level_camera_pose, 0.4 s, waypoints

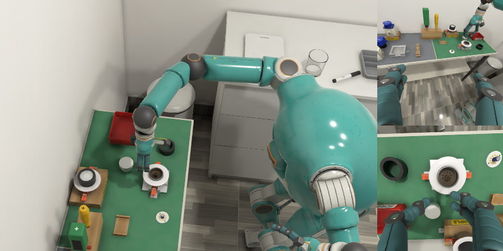R -59 1429 957, 0 100 -1, -7 -1 -100, 37, tips 0 -28 145, 12 27 147, -12 27 147. L 301 1271 569, -76 58 30, 33 -5 94, 126, tips 0 75 145, 12 -74 147, -12 -74 147. Base. Camera 2305, 5 79 62, 100 -6 0
R485857489500600499493499400037t500500500i500500500m500500500 L575818392424558530533495594126t500500500i500500500m500500500 B500500500

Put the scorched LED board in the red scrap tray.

R495857485500600499493499400022t500508500i500492500m500492500
